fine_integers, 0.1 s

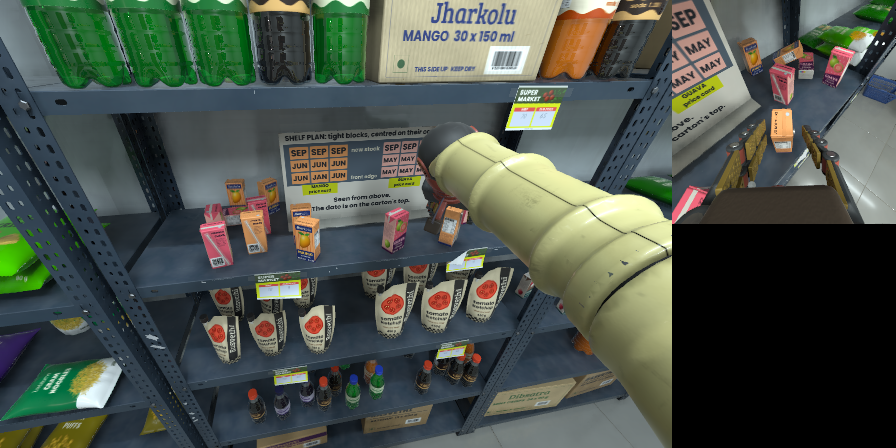R 547 -184 89, 51 -50 -69, -70 -71 0, 58. Base. Head -10 32. Camera 62 175 400, 83 -15 -53, -17 -98 0
54657,-18422,8928,24505,-10052,10435,5825,0,0,0,-1743,5588

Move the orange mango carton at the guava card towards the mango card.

54537,-18416,8999,24501,-10042,10442,1825,-19,-1,-1,-1755,5612
